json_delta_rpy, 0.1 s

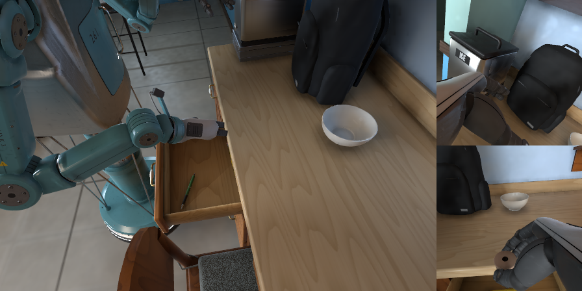R 391 -175 235, 25 65 -72, 93 -36 0, 25, tips 15 26 124, 21 66 125, 4 66 125. L 476 115 440, 62 -62 -48, -65 -75 12, 96, tips 15 12 123, 21 -106 124, 4 -106 125. Camera 377 -657 736, 4 63 -77, 99 -14 -7

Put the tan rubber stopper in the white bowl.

{"right": {"position": {"x": 20.9, "y": -3.1, "z": 7.1}, "rotation": {"roll": -0.3, "pitch": 0.0, "yaw": -0.5}, "grip": 0.11}}
